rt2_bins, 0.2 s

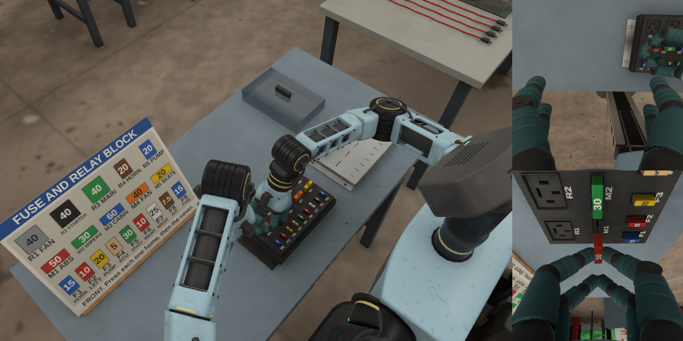R 413 78 101, 0 45 -89, -100 1 0, 2, tips 18 -8 131, 19 10 132, -19 5 130, -19 -5 130. L 379 203 254, 0 0 -100, 0 -100 0, 112, tips 19 66 131, 19 -66 131, -19 -66 131, -19 66 131. Base. Camera 96 441 1026, 39 -42 -82, -75 -66 -2

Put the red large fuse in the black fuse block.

0 128 128 125 128 128 128 255 128 128 128 128 128 128 128 128 128 128 128 128 128 128 128 128 128 128 0 128 128 128 128 128 128 128 128 128 128 128 128 128 128 128
